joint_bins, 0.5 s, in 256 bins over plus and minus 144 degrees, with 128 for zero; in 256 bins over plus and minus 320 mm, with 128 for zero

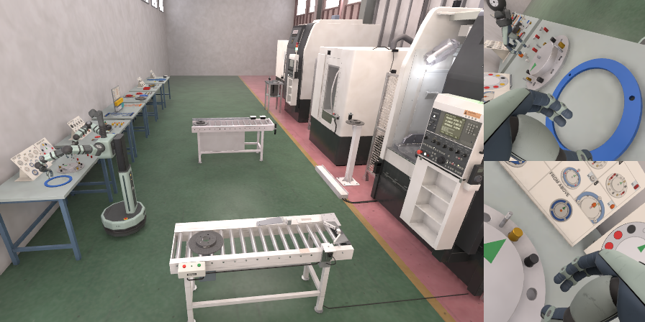R joints 121 27 53 109 54 17 -9, 542 -135 957, 0 1 -100, 100 -5 0, 27, tips 12 19 104, 20 59 105, 5 59 105, -9 34 55. L joints 123 46 19 62 26 -75 -138, 503 406 967, -1 -1 -100, 0 100 -1, 41, tips 13 -12 104, 20 -66 105, 5 -67 105, -8 -34 56. Torso joints 738. Base. Camera -1120 3157 2307, -12 -91 -41, -99 12 1

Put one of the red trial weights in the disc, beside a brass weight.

133 148 121 132 121 128 108 86 128 128 128 128 128 128 128 128 128 128 128 128 128 128 128 128 128 128 128 132 128 128 128 128 128 128 128 128 128 128 128 128 128 128 128 128
